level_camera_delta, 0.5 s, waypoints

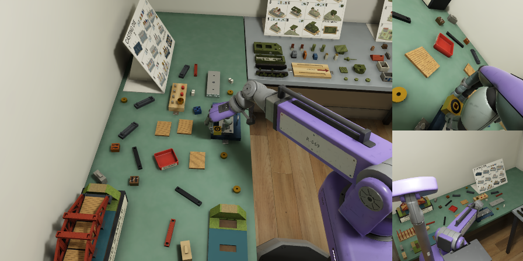R 98 906 809, -1 99 13, -100 -1 -4, 26, tips 14 25 122, 23 66 123, 6 66 123, -8 29 64, -17 31 56. Base. Camera 975, 1 75 66, 100 -2 0

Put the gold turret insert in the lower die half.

R543511548501512500485t501513496i499494499m500493497r499500499l500500501 B500500500
